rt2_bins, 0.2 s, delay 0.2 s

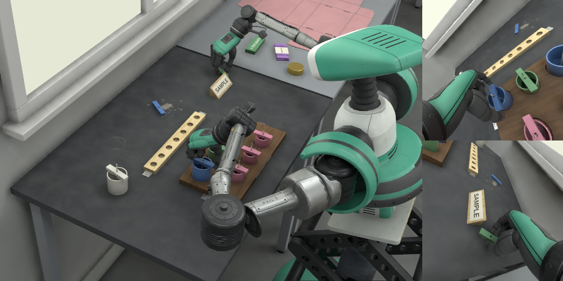R 650 -385 16, 2 5 -100, 46 88 5, 12, tips 15 27 124, 15 65 125, 6 44 74, -10 40 66, -21 39 59. L 456 136 75, 1 0 -100, -100 0 -1, 49, tips 15 -3 124, 15 -89 125, 7 -45 66, -10 -41 59, -22 -41 53. Base. Camera -67 1250 1191, 31 -70 -65, -89 -46 7

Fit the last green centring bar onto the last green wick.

0 128 128 130 128 128 128 246 128 129 128 128 125 128 128 128 128 128 128 128 128 128 128 129 129 146 128 128 128 101 128 129 128 128 126 128 128 129 132 128 128 131 128 129 130 128 128 128
